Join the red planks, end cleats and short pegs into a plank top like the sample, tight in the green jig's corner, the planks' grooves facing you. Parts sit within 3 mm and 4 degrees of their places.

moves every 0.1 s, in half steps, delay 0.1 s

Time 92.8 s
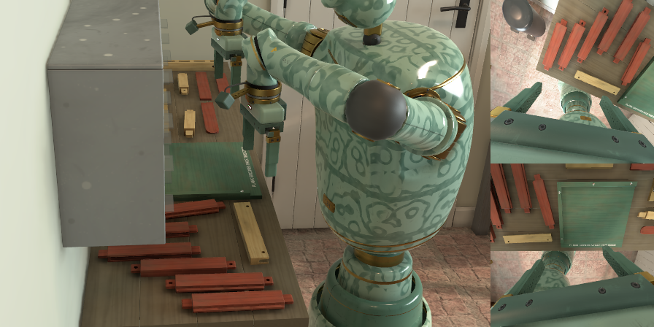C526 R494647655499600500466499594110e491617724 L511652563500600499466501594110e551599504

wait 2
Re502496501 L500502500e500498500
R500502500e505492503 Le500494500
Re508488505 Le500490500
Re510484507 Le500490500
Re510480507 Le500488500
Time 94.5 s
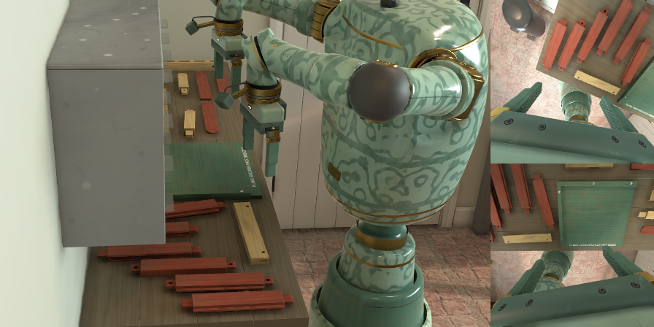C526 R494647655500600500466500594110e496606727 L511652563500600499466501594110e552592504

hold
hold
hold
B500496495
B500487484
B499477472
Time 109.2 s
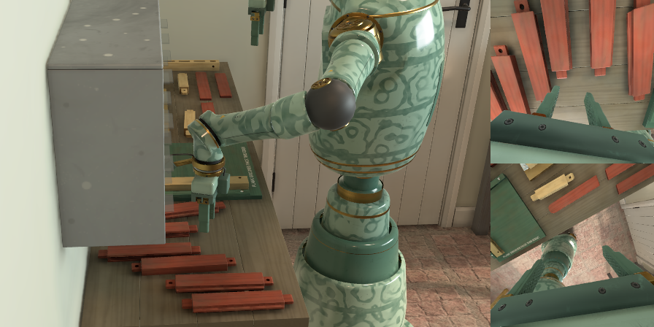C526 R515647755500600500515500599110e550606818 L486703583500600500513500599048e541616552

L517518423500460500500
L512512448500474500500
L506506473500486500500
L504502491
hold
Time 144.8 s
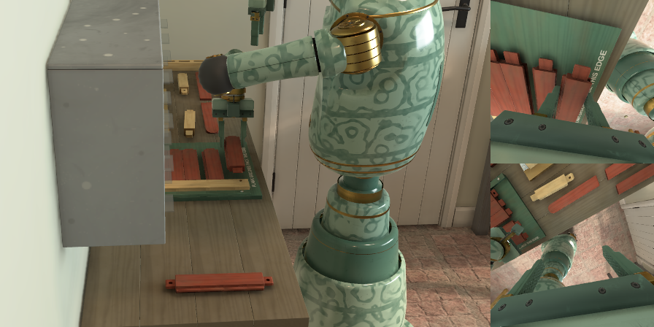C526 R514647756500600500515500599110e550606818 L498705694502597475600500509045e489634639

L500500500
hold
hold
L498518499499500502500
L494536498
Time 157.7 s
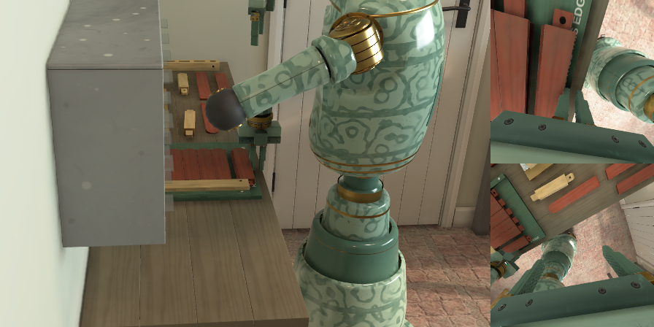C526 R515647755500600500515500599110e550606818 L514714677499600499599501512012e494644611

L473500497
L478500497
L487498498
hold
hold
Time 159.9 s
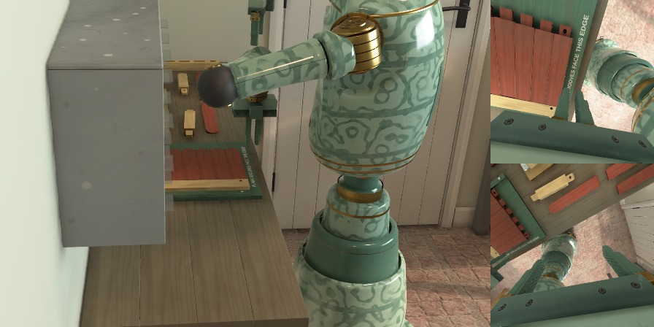C526 R514647755499600500514500599110e549606818 L511695677499600499599501512012e490631609

B513478553
B516473563
L498500499 B517471568
B517471570
B516472567
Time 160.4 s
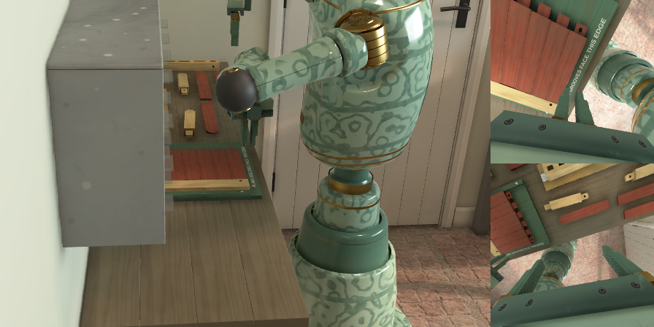C526 R495647752500600500494500600110e518606820 L508695674499600499595501532012e501631604

B514475560
B512479549
B508485535
B504492518
hold
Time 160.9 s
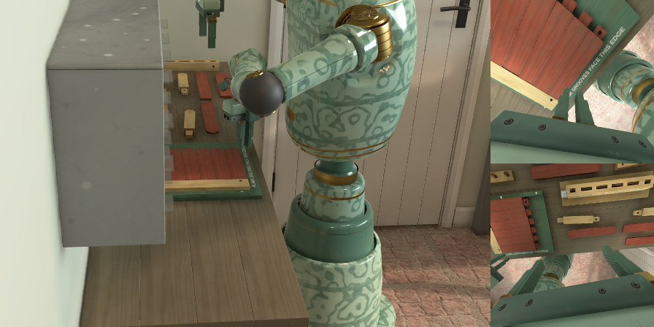C526 R478647745500600500474500597110e486606816 L506695672500600499587501550012e513631601

hold
hold
hold
R498502503500502500497 L496500499500498500500
R487512513500510500500 L479502491501490503500
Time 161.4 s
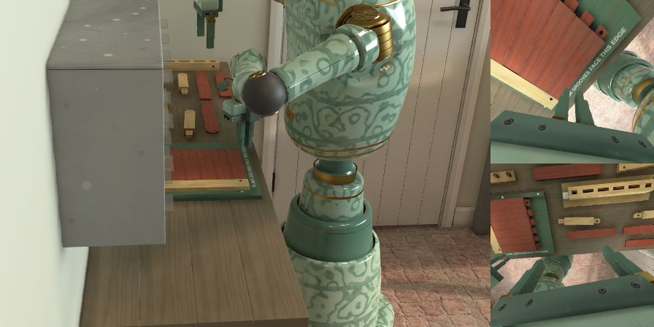C526 R477647745500600500473500596110e485606816 L506695671499600499586501551012e513631601

R471528526499522502491 L456506483502480504504
R449548545499538502500 L422510473505466508500
R429562561499550502493 L397512464505454510506
R422568568498556503500 L385514456507448512500
R421568570498556503493 L383514457506446513503
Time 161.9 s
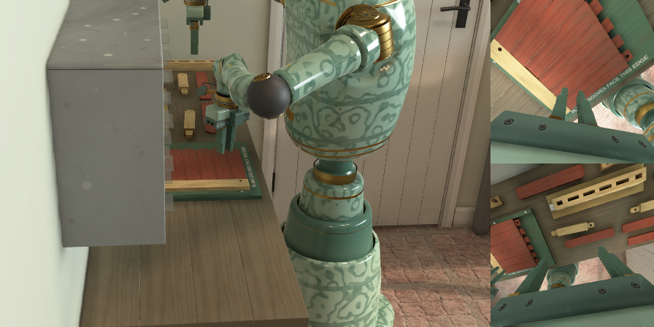C526 R467657754499600499499501600093e491611823 L490697666495600501571503570018e516631598

R421570570498556503500 L379514455506446513500
R421572570498558503494 L379514455506446513503
R421572570498558503500 L382516454506446513500
R421570570498556503493 L384514455507446514500
R421568570498558503500 L382514454507448514500
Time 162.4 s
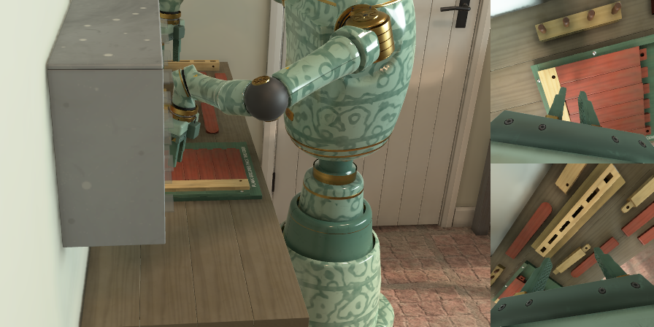C526 R446676772497600497549504587080e497617827 L459702655484599501529504595024e514634601

R419568569499558504493 L388514456506450513504
R419570569499558504500 L410510465504458512500
R420570567497556505493 L439506477502472508500
R422568568497556505500 L467502488501486506500
R425564563499554504497
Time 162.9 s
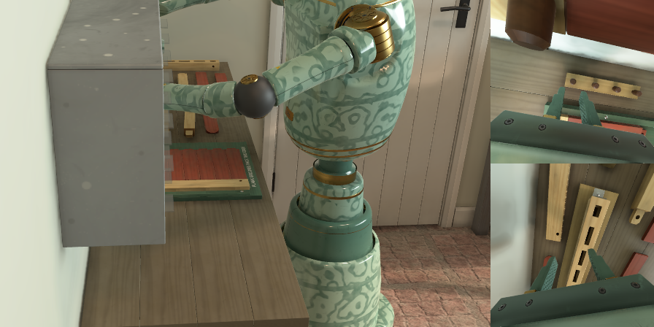C526 R425695790494600497586506551059e493624822 L434705645476597497490500599028e509636612

R438552551499544504500
R457536534499530504500
R477516516501516503500
R492504505
hold
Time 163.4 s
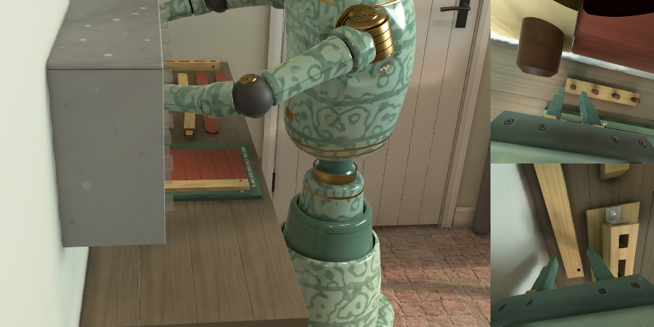C526 R411707802492600498598508519056e485631812 L432705644474597497488500599028e508637612

R501498498499500502500
hold
hold
hold
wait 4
R497514491
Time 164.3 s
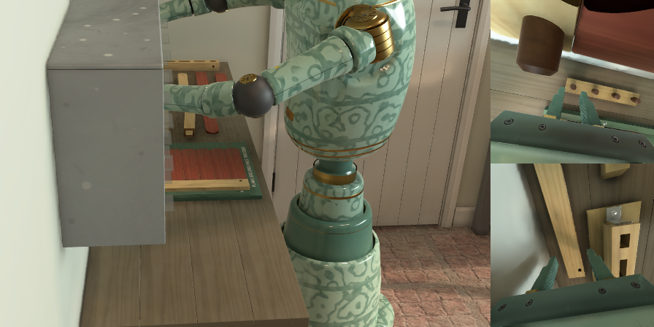C526 R411707802491600498598509519056e485631813 L432705644474597497488500599028e508637612

R494532484
R494540487
R498538496
R500522500
R501506498500500500472
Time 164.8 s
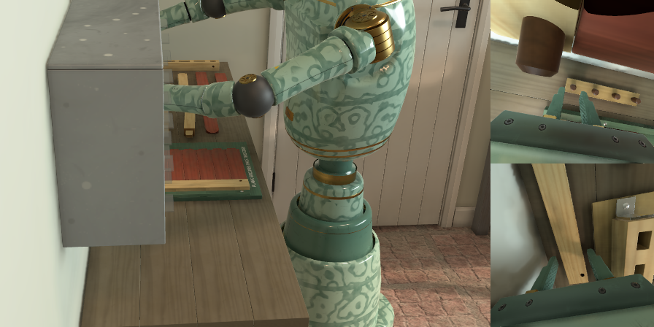C526 R410714800492600498598508519056e483635808 L432705644474597497488500599028e508637612

hold
hold
hold
R500494500
R500474500
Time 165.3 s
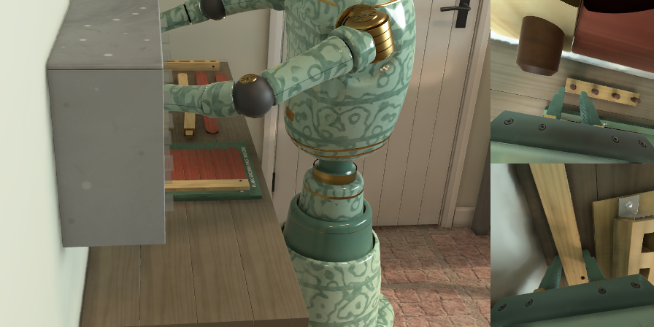C526 R410715800492600498598508519039e483636807 L432705644474597497488500599028e508637612

R502446501
R509412497
R524396489
R562422471498506499500
R594464451498514499500
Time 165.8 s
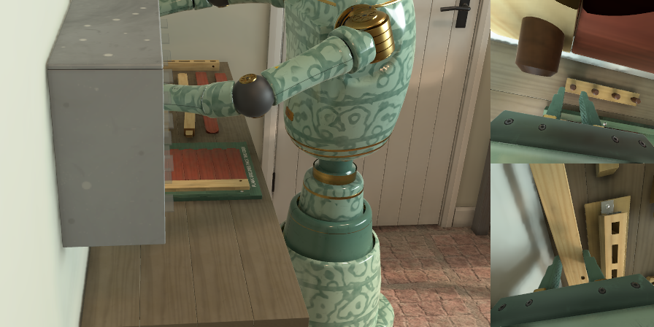C526 R413696798491600499598509518039e486627815 L432705644474597497488500599028e508637612

R594492425498534499500
R575498403498554496500
R560500393496564495500
R551500392498568496500
R548500393498568496500
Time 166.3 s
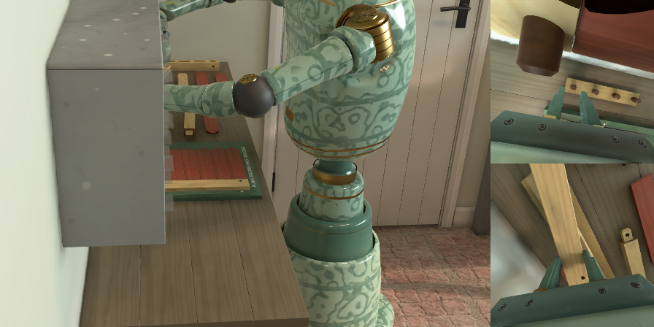C526 R433694776493600500597507476039e493625823 L432705644474597497488500599028e508637612

R547500395498568496500
R547500395497570498500
R547500395497570498500
R547500395498568496500
R547500395498568496500
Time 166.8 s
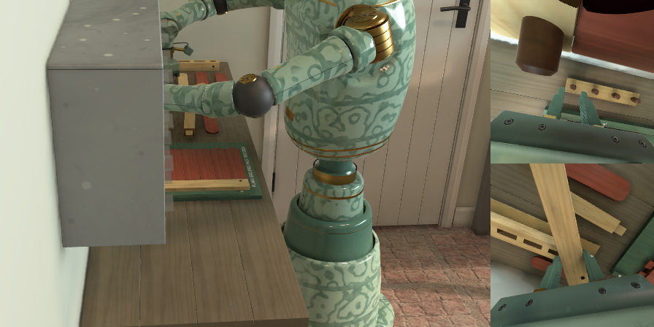C526 R446694748497600501564503423039e485633812 L432705644474597497488500599028e508637612

R548500393499568497500
R550506394498564499500e471532424
R549528396498548499500e473526420
R545550402498530499500e475518421
R533554424498514499500e483514434
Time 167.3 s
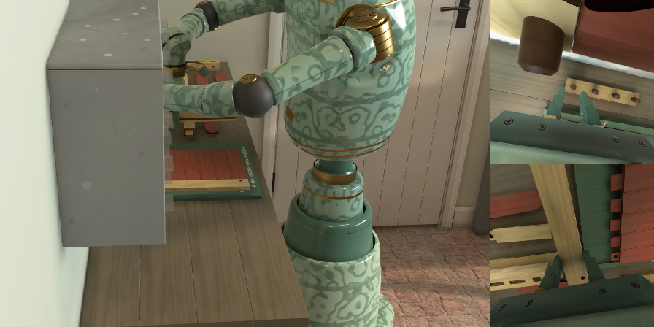C526 R458699720500600501516501401039e476641793 L432705644474597497488500599028e508637612

R524542449e493516455
R514524475
hold
hold
hold
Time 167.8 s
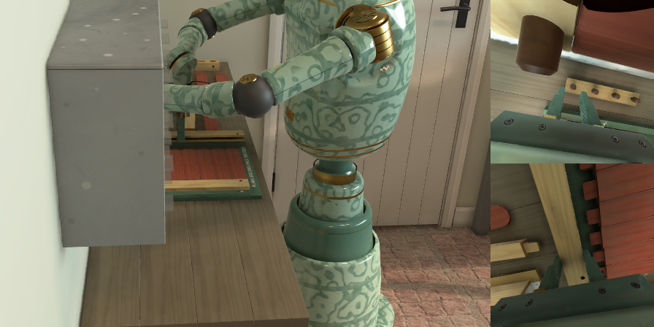C526 R462706710500600500512500401039e474645782 L432705644474597497488500599028e508637612

hold
R500518500
R500536500498500499500
R494534498
R483522496
R476512496
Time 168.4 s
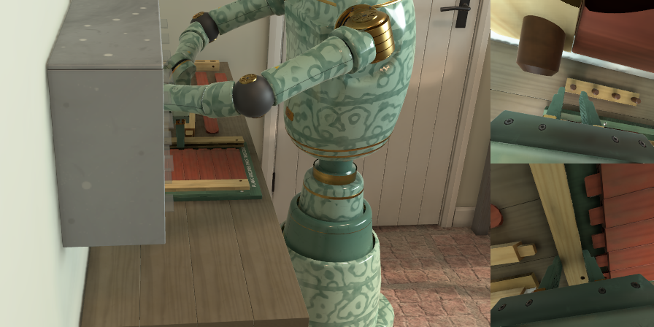C526 R462711710501600499512499401039e475647782 L432705644474597497488500599028e508637612

R473510497
R479508499
hold
R496508502
hold
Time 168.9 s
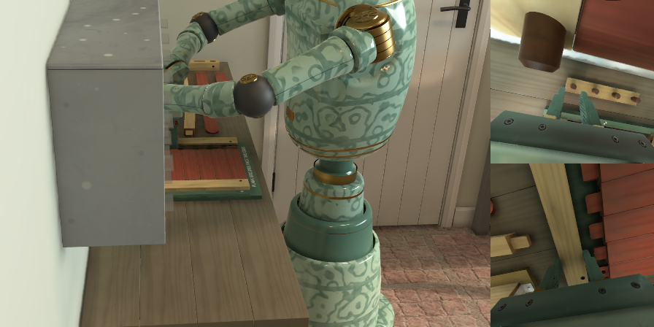C526 R458712709501600500512499401039e475647779 L432705644474597497488500599028e508637612

R496508502499500502510
R496508502499500502508
hold
hold
R502494501
R502482501
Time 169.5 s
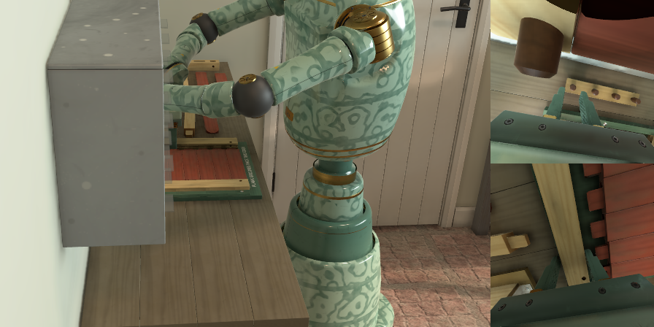C526 R457713709500600499512499401047e475647780 L432705644474597497488500599028e508637612

R500470500
R500464500
R503464502
R514476512
R527492525500500500476
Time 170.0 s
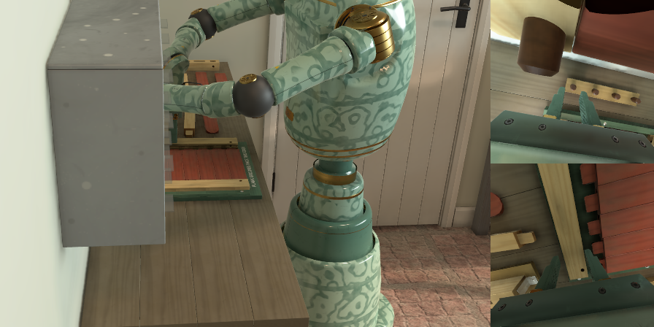C526 R457706709500600499512499401047e474644781 L432705644474597497488500599028e508637612

R548500543
R560500554500500500486
R553500547
R540500533
R520500518
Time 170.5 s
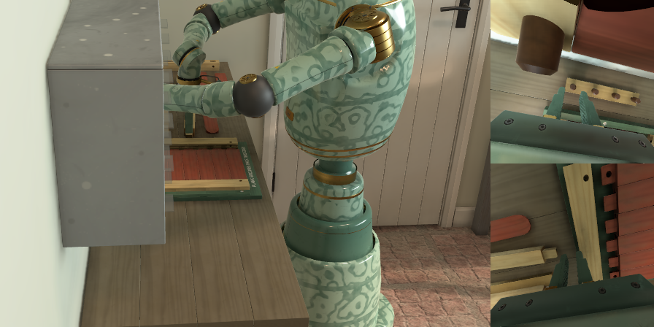C526 R469705720500600499512499401016e477644793 L432705645474597497488500599028e508637612

hold
R502500501
R503498499500500500496
hold
R500502500
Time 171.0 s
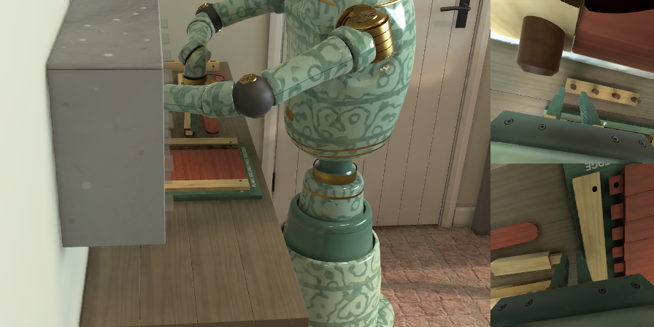C526 R471705722500600499512499401012e479644795 L432705644474597497488500599028e508637612

R500514500
R500528500
R500534500
R501532498
R505518489
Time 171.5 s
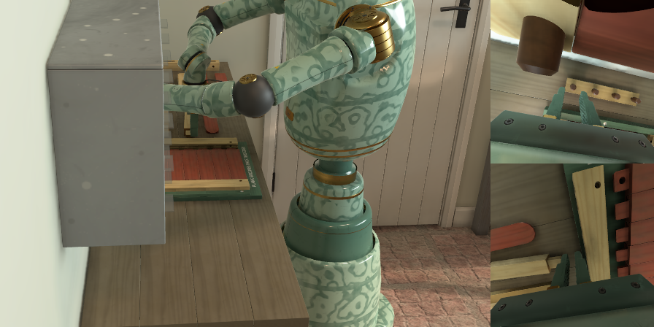C526 R471710722500600499512499401012e480646794 L432705644474597497488500599028e508637612

R505506477
R505500470500500500500
R504498469e486498470
R504498469e485492469
R504498469e486494470
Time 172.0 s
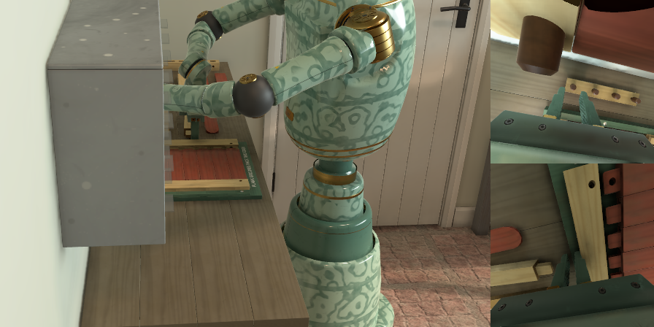C526 R472713715500600499512499401012e477647787 L432705644474597497488500599028e508637612

R506498468
R504498472
R498500482
R493500493
R492500495
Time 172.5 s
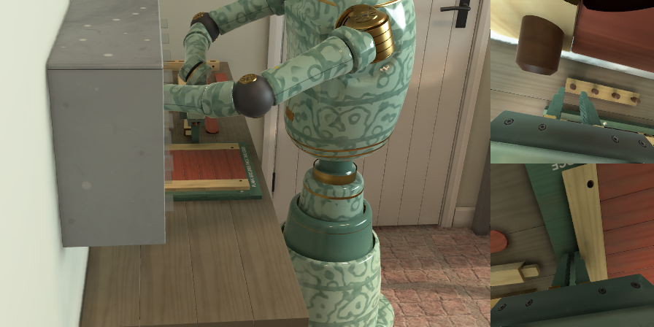C526 R473713710501600500512499401010e476647782 L432705645474597497488500599028e508637612

hold
hold
hold
R493498503 L491518496
R492494509 L483536496
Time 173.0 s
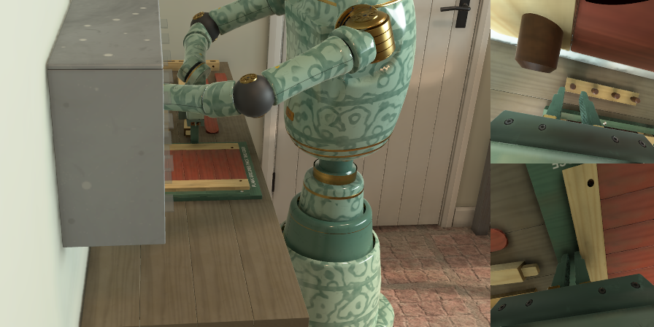C526 R472713710501600500512499401011e475647782 L432705645474597497488500599028e508637612

R495474508 L484540499
R501452510 L488532500
R507438540 L496518499
R510438576 L500506500500500500472
R513446604
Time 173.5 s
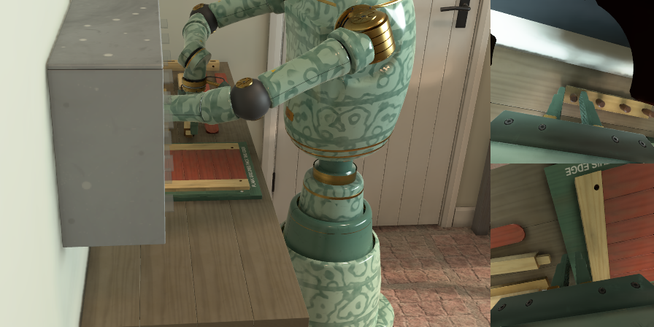C526 R472702716500600499512499401012e475642787 L429713644474597497488500599028e507641619

R516456618 L501496503
R516462622 L501492498
R516464618 L501484498
R514470595 L501474498
R513478568 L504462498
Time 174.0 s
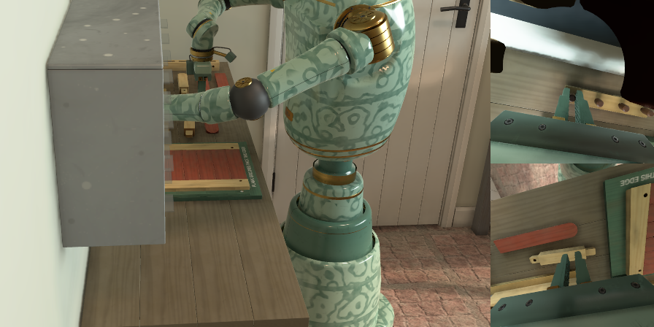C526 R475692746500600498512498401012e488630816 L429713644475597497488500599012e507641618

R509488537 L514448500
L532442502
L571466508
R500500500 L604490513
L624500514e553494427
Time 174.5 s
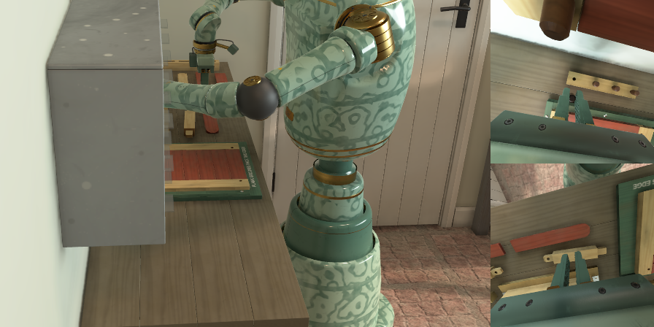C526 R477690752500600499512499401012e494626823 L439703645474596497488500599012e510636608

L631500516
L629500515
L626502515
L628500517
L628500517
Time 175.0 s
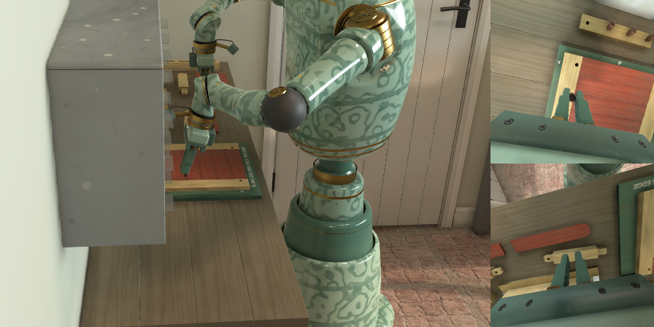C526 R477690753500600499512499401012e495626823 L472702648473596497488500599012e524636592

L626504515
L620510514
L595510512
L568508509
L537506505
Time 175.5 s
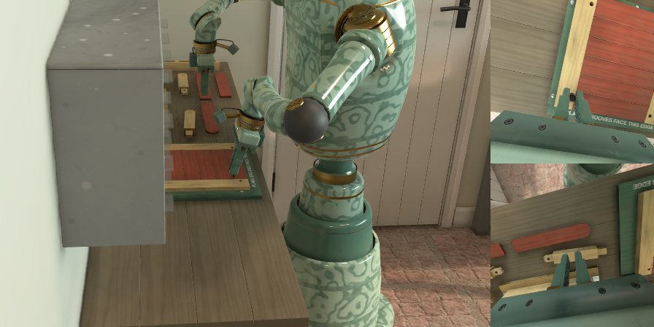C526 R477690753500600499512499401012e495626823 L501704651473596497488500599012e534639585

hold
L502500501501500498500
hold
hold
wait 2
L500504500
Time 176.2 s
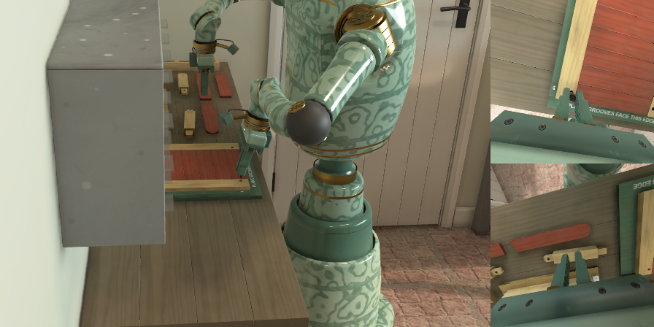C526 R477690753500600499512499401012e495626823 L503704652474597497488500599012e536640585

L500510500
L498512499
L495512497
L496518499
L498524499
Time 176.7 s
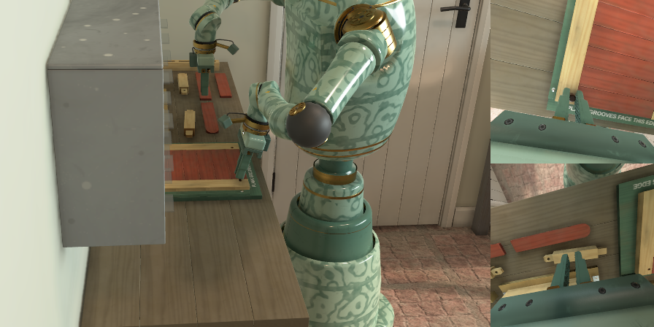C526 R477690753500600499512499401012e495626823 L503707652474597497488499599012e536641585

L499524497
hold
hold
hold
L499510497498498499510
L499510497498498499508
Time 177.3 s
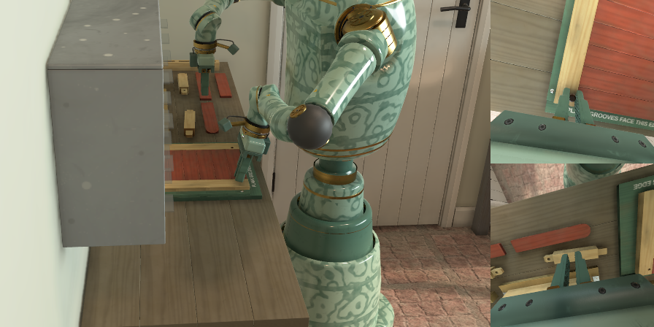C526 R477690753500600499512499401012e495626823 L503709652474596498488499599012e537642585

hold
hold
L502502501501500496500
L502496501502500489500e487486501
L502486501503500481500
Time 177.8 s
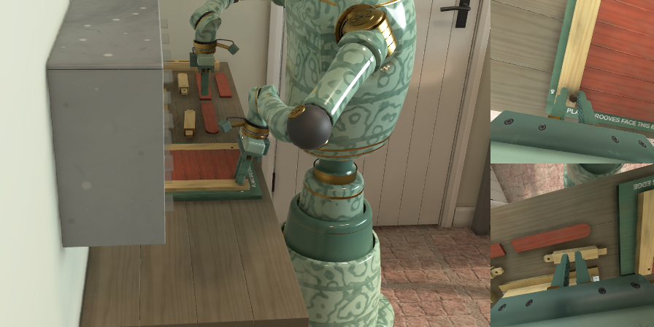C526 R477690753500600499512499401012e494626823 L503709652475597496487501599020e536642586

L503474502503500473500
L505472503504500472500
L503478502504500476500
L502486501503500485500
hold
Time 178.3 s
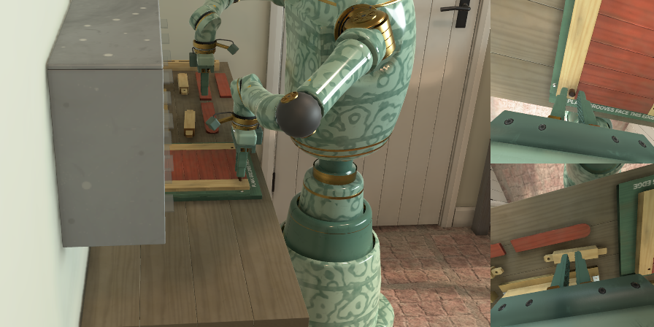C526 R477690753500600499512499401012e495626823 L503704652497600499487500599020e530636586

L502498501499500497500
hold
L500500500500500500480
hold
hold
